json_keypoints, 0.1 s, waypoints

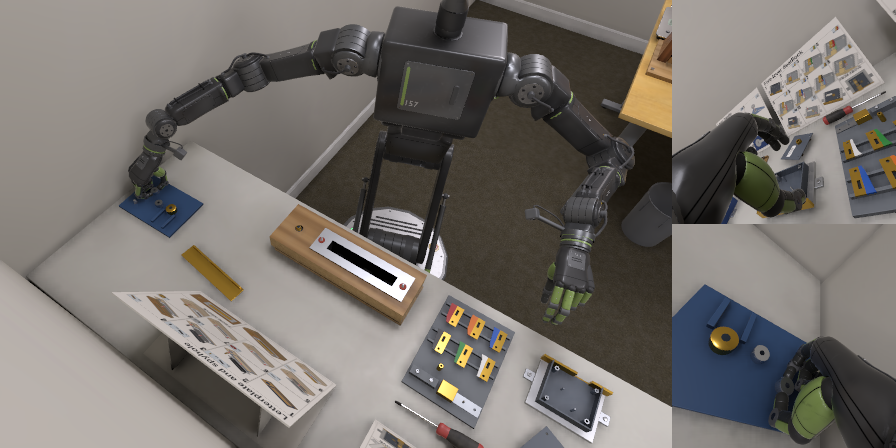R 346 -734 4, -2 0 -100, 88 -48 -1, 7, tips 18 31 106, 18 62 107, 6 43 70, -10 40 62, -21 40 56. L 513 338 157, 50 -3 -87, -86 8 -50, 60, tips 15 -9 124, 23 -85 126, 6 -85 125, -10 -40 66, -22 -39 59. Base. Camera 984 -46 1007, -55 -11 -83, -24 97 3
{"right": {"points": [348.2, -734.1, 123.9, 334.5, -727.6, 4.1, 358.2, -740.7, 3.7], "thumb": [17.8, 30.7, 105.9], "index": [18.1, 62.1, 107.4], "middle": [6.3, 43.4, 70.4], "ring": [-9.7, 40.1, 62.4], "little": [-20.9, 39.8, 56.1]}, "left": {"points": [453.1, 341.5, 260.4, 478.6, 341.1, 136.5, 547.7, 334.4, 176.7], "thumb": [15.3, -9.5, 123.9], "index": [23.3, -84.8, 125.6], "middle": [6.1, -84.6, 125.2], "ring": [-10.0, -40.3, 65.5], "little": [-21.7, -38.8, 59.4]}, "base": [0.0, 0.0, 0.000]}

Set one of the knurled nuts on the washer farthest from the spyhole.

{"right": {"points": [348.3, -733.9, 127.5, 337.7, -729.0, 7.7, 355.1, -738.8, 7.4], "thumb": [17.7, 35.6, 104.5], "index": [18.9, 56.5, 105.4], "middle": [6.3, 43.4, 68.1], "ring": [-9.7, 40.1, 60.2], "little": [-20.2, 39.7, 55.3]}, "left": {"points": [452.8, 342.1, 260.5, 478.0, 341.5, 136.4, 547.6, 334.8, 176.9], "thumb": [15.2, -9.6, 123.9], "index": [23.3, -84.7, 125.6], "ring": [-10.0, -40.4, 65.2], "little": [-21.5, -38.8, 59.3]}, "base": [0.2, -0.7, 0.001]}
